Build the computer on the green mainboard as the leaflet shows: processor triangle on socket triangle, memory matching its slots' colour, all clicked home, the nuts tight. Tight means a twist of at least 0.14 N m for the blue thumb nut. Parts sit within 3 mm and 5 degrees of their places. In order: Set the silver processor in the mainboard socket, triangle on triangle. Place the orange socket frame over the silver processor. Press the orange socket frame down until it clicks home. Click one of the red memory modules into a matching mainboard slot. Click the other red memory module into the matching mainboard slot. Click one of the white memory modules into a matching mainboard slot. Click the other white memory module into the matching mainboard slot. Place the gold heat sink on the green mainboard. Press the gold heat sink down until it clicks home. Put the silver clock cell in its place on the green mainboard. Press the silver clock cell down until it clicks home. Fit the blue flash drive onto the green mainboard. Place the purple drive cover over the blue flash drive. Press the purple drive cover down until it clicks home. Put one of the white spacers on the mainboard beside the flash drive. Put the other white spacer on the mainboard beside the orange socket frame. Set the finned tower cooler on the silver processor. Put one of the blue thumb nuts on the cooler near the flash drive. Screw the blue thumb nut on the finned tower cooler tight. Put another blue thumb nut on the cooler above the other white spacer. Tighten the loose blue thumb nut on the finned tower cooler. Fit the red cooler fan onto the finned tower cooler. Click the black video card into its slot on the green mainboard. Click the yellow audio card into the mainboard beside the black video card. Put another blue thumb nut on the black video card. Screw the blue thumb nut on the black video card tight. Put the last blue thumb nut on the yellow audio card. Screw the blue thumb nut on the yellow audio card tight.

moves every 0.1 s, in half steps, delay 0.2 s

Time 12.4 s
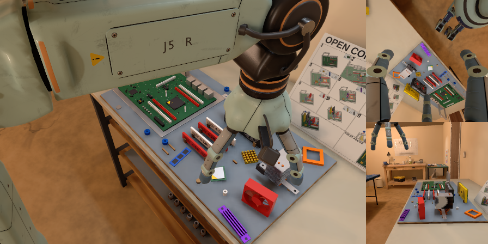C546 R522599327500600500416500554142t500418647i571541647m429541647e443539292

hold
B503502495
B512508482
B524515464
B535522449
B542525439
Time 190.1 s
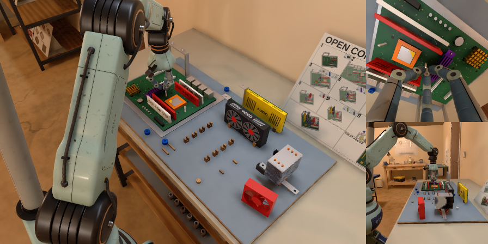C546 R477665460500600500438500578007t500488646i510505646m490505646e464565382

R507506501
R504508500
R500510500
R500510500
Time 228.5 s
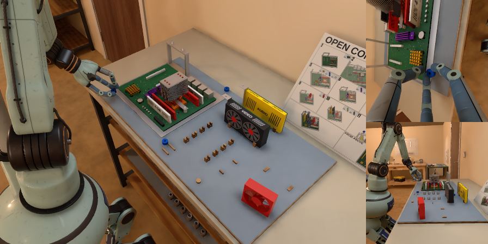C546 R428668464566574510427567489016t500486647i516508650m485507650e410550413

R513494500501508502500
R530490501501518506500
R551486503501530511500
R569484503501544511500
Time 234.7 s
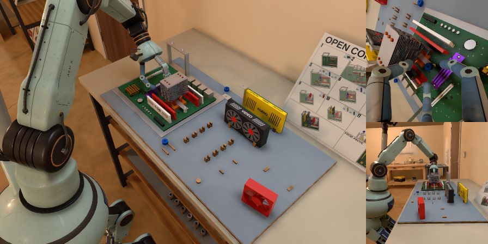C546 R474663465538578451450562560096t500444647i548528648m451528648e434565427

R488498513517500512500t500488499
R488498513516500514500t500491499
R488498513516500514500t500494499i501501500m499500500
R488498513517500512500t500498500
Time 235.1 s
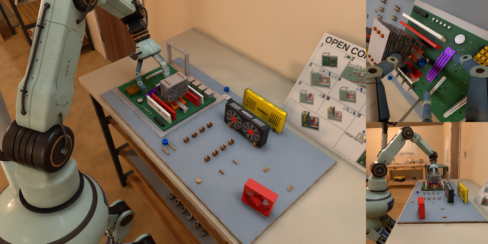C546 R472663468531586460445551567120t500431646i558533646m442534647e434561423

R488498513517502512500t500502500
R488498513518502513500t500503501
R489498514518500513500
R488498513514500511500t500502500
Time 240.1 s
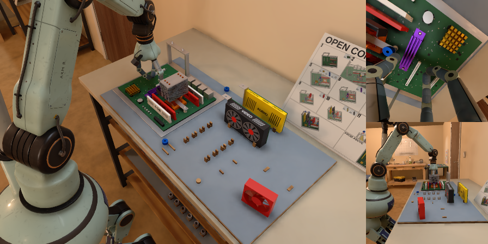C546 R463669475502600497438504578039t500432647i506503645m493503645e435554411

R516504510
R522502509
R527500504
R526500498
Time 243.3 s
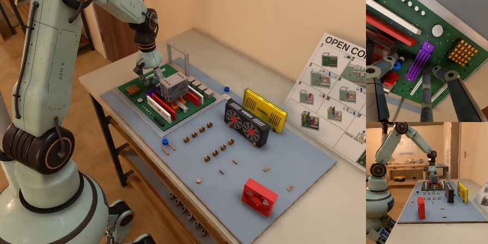C546 R464670471502600497437504578042t500428646i506503645m493503645e436554410

R509500522
R521500523
R531500520
R535502511
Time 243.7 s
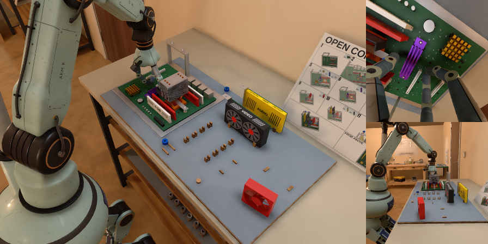C546 R463670474502600496440504580038t500432647i506503645m493503645e436555413

R527502495
R520500487
R512500480
R503500476
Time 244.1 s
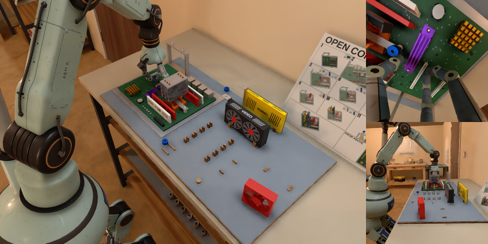C546 R469670476502600497438504578034t500438648i506503645m493503645e439557413

R492500475
R481500476
R473498482
R471500492
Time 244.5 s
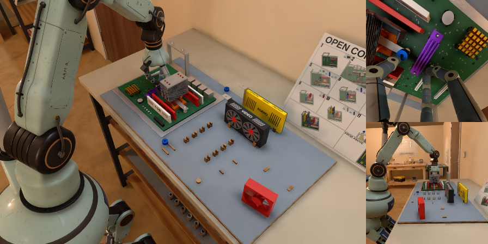C546 R470670471502600497437503577041t500429646i506503645m493503645e438555410

hold
R494500501
hold
hold
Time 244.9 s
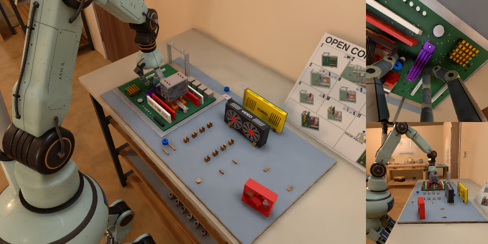C546 R466670470502600497437504578041t500428646i506503645m493503645e436554409

R490500507
R484500513
R488500520
R496500522
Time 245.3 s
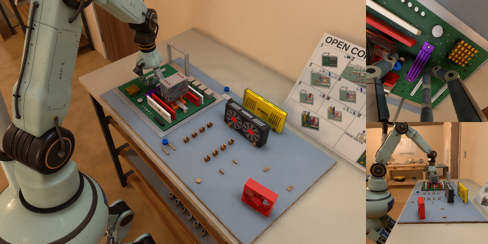C546 R464670470502600497438504578040t500429646i506503645m493503645e436554410

R506500521
R518500522
R529500521
R536502513
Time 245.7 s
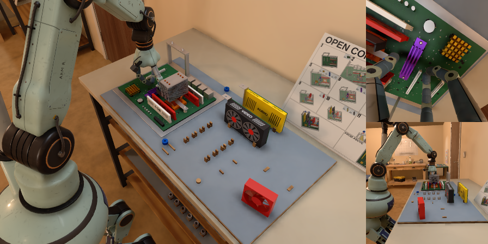C546 R463670474502600496439504579039t500431646i506503645m493503645e436555412

R530502498
R523500488
R513500482
R504500478
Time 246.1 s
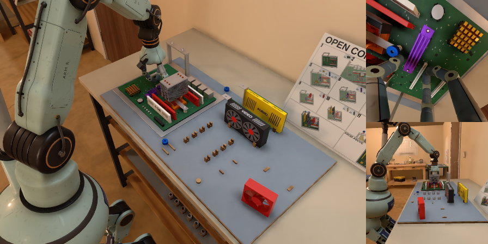C546 R470670476502600497438503578035t500438648i506503645m493503645e439557413

R494500476
R485500474
R474500480
R472500489
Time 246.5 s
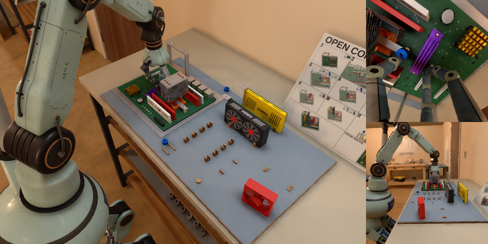C546 R470670472502600497436503577039t500431646i506503645m493503645e438555411

R482500496
hold
hold
R499500503
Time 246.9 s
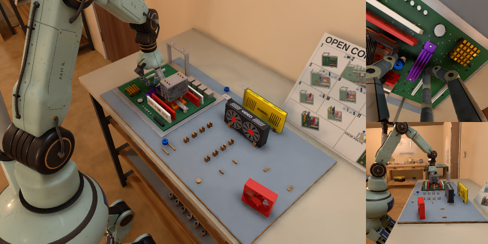C546 R466670470502600497437504578041t500428646i506503645m493503645e436554409

R498500501
R501498493
R504496487
R503490489
R499484498
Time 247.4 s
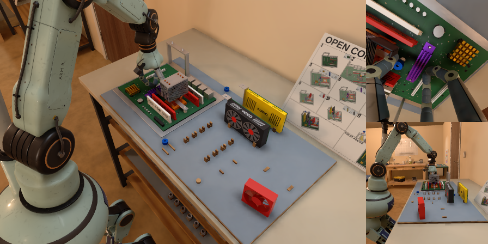C546 R466670468502600497438504578039t500431647i506503645m493503645e436553408

R494482519
R491484531
R494492523
hold
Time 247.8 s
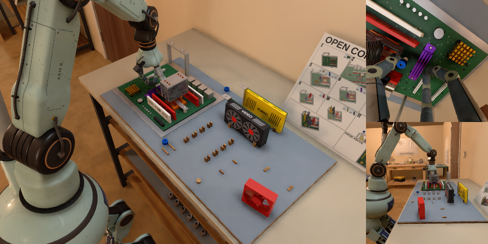C546 R466666471502600497437504578039t500432647i506503645m493503645e436553409

hold
R500500500
Rt500512500i509507501m490507501
Rt500534500i510507501
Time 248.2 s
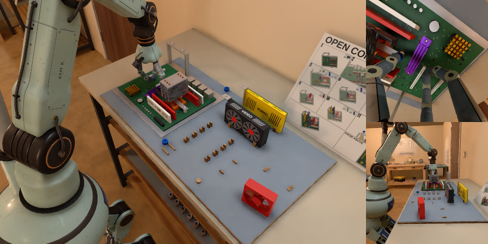C546 R465666473502600497437504578039t500432647i506503645m493503645e436553409

Rt500529501i511507501m490507501
Rt500524500
Rt500520499i503502501
hold
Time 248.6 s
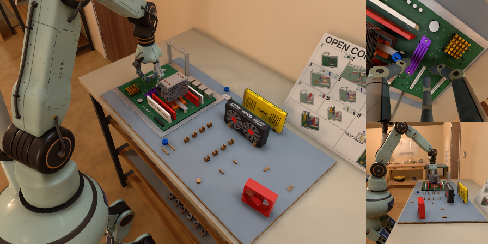C546 R465666473502600497437504578034t500461648i516509646m484509646e436553409

hold
hold
Rt500501500
hold
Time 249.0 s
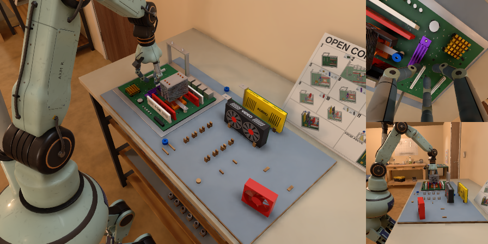C546 R465666473502600497437504578026t500479646i518511647m482510646e436553409

hold
R503500496498512496500t500502499i497498499m502498499
R504498495496528493500t500506498i492495497m507496497
R507498492496548488500t500502499i497498498m502499499
R512498487495564482500t500499501i502501501m498501501
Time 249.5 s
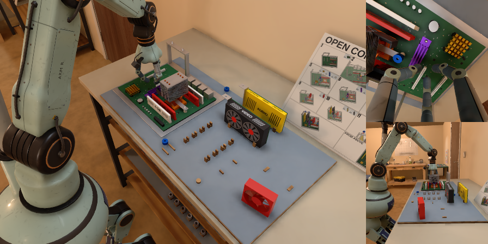C546 R466666472505600495450507586017t500482645i514508645m486508645e435553409

R512498485495574478500
R512498485497576477500
R513498486501576475500
R513500486504574473500
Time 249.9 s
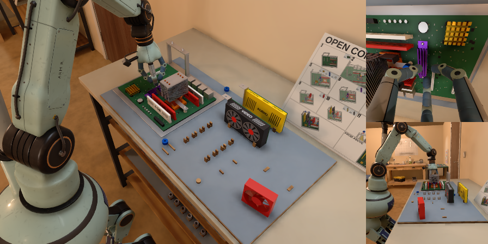C546 R469665469516598487498513599023t500480647i517510647m483510646e434553410

R512500485505574470500
R512498485506574468500
R513500486510574466500
R513502486512572467500
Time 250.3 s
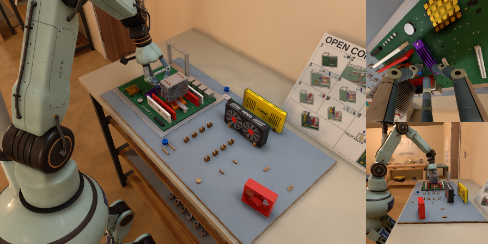C546 R472665465528594479553504585024t500480647i517510647m483510646e433554412

R512502487511562470500
R510500488512554471500
R507500492510536479500
R504502495504522487500
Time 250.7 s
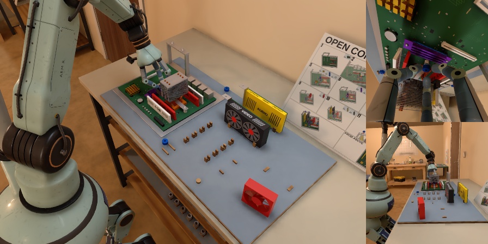C546 R475665462537588471584481550024t500480647i517510647m483510646e433555415

hold
R500500500
hold
hold
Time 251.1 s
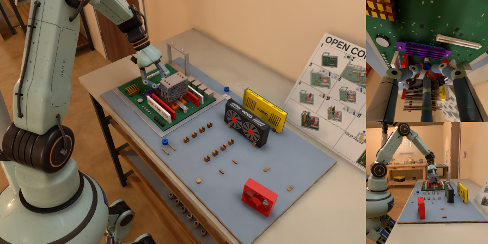C546 R476665461540587469587475542024t500480647i517510647m483510646e433556416

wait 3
R505510497502502499500
R508518494
R508518494
R506514495
R504510495
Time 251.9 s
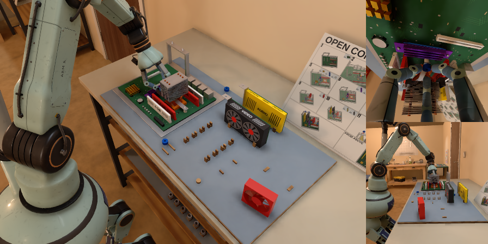C546 R477668461540587470588474541024t500480647i517510647m483510646e434557416

hold
R502502499
hold
Rm499501501
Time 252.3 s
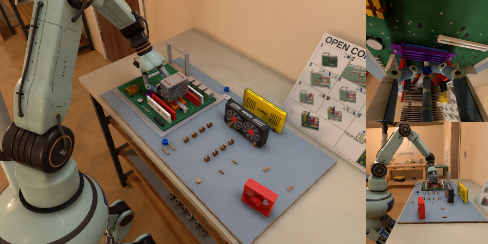C546 R478669460540587470588474541023t500480647i517510647m484509646e434557417

hold
Rt500505500i495497500m503498501
Rm504498500
Rt500505500i495497500m504497500
Rt500500499i500500499m505497499
Rm505497500
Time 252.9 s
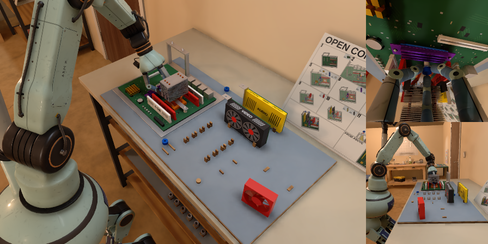C546 R477669460540587470588474541017t500483647i515509648m487508647e434557417

Rt500506497i492495496m505497497
Rt500514494i483490491m513493492
Rt500518492i479487488m517490488
hold
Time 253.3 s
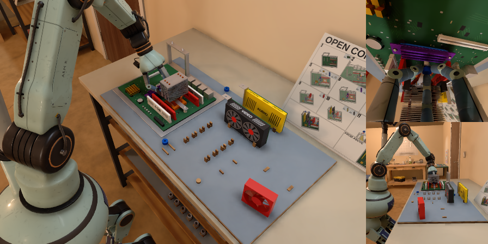C546 R478669460540587470588474541014t500483646i514509647m489507646e434557417

Rm515491491
Rm511493494
Rt500516492i480486487m512492493
Rt500517491i480485486m513491492
R502504499500502500500t500518491i479484485m514491491
R502504499500516500500t500519490i478484484
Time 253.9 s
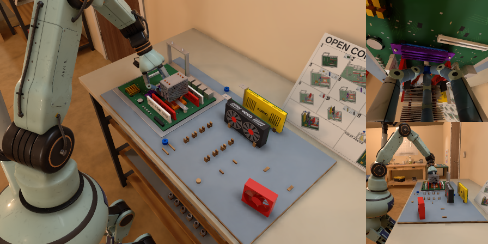C546 R477669460540586470588474540010t500485646i513508647m492505644e434557417

R502504499501530502500t500520490i477483484m515490490
R503504501501536502500t500520489i476483482m516489489
R503504501500540500500i475482481m516488488
R503504501500538500500
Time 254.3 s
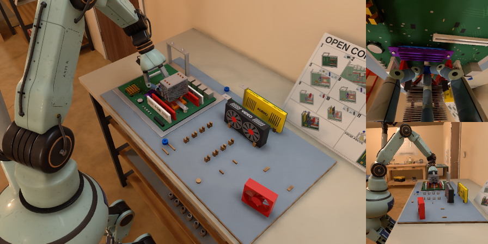C546 R477669460533587463594474524010t500485646i513508647m492506644e436560419

R504504500501538502500
R504504498501538502500
R502504499502538499500
R502504499504540491500
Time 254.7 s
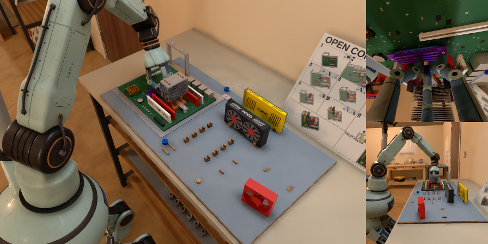C546 R478669460522587455596474496010t500485646i513508647m492506644e439564423

R501504497507540483500t501521488m515487489
R501504497508540480500
R502504499508538480500
R502504499505524488500
